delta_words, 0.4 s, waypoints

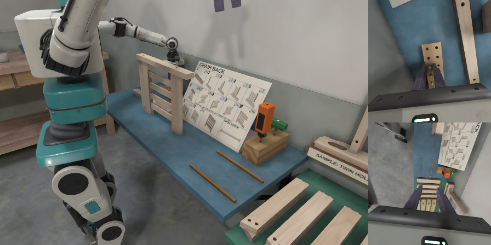R 109 23 651, 21 98 -6, 80 -14 58, 48. L -63 503 1339, 0 100 0, -89 0 -46, 20. Base. Camera 563, 0 49 87, 100 -1 0

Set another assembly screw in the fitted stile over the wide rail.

R right 0 L right 0 close 20 B500500500
